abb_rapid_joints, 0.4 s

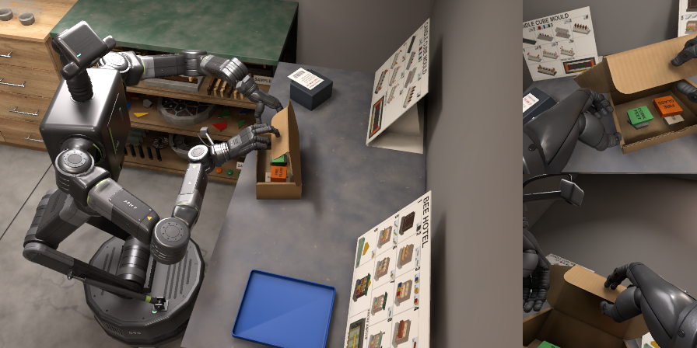R joints 77 34 -90 118 -29 -70 104, 553 -13 167, 85 32 -42, 44 0 90, 30, tips 15 28 124, 24 70 125, 7 75 126, -10 40 63, -21 39 58. L joints 65 40 -50 108 50 -77 68, 550 116 90, 7 -43 -90, -99 -11 -3, 43, tips 15 -18 125, 21 -76 126, 4 -77 125, -12 -77 122, -28 -79 109. Torso joints 266. Base. Camera 573 -1115 1250, -3 66 -75, 100 3 -2
T_ROB_R: MoveAbsJ [77.3,34.2,-89.7,118.5,-29.2,-69.7,104.2], vmax, fine, tool0;
T_ROB_R: g_MoveTo 30.3;
T_ROB_R: Set_thumb [15.2,27.6,123.9];
T_ROB_R: Set_index [24.3,70.3,124.9];
T_ROB_R: Set_middle [6.6,75.4,125.7];
T_ROB_R: Set_ring [-10.0,39.7,63.1];
T_ROB_R: Set_little [-21.4,39.4,57.7];
T_ROB_L: MoveAbsJ [65.2,39.7,-49.9,107.5,50.3,-76.6,68.4], vmax, fine, tool0;
T_ROB_L: g_MoveTo 42.9;
T_ROB_L: Set_thumb [14.9,-18.4,124.9];
T_ROB_L: Set_index [20.6,-76.1,125.5];
T_ROB_L: Set_middle [3.9,-76.6,125.1];
T_ROB_L: Set_ring [-12.5,-76.7,121.7];
T_ROB_L: Set_little [-27.7,-78.9,109.0];
Set_torso [266.5];
Set_base [0.0,0.0,0.0];

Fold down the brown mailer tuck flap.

T_ROB_R: MoveAbsJ [90.5,34.9,-81.7,119.7,15.6,-71.5,92.5], vmax, fine, tool0;
T_ROB_R: g_MoveTo 20.8;
T_ROB_R: Set_thumb [15.3,27.5,123.9];
T_ROB_R: Set_index [23.6,66.5,125.3];
T_ROB_R: Set_middle [5.4,61.1,122.6];
T_ROB_R: Set_ring [-10.0,39.8,65.0];
T_ROB_R: Set_little [-20.9,39.0,59.2];
T_ROB_L: MoveAbsJ [64.1,39.8,-50.7,107.8,49.0,-75.9,68.5], vmax, fine, tool0;
T_ROB_L: g_MoveTo 50.7;
T_ROB_L: Set_thumb [8.9,-10.6,124.8];
T_ROB_L: Set_index [20.6,-76.2,125.5];
T_ROB_L: Set_ring [-12.5,-76.8,121.7];
T_ROB_L: Set_little [-27.7,-79.0,109.0];
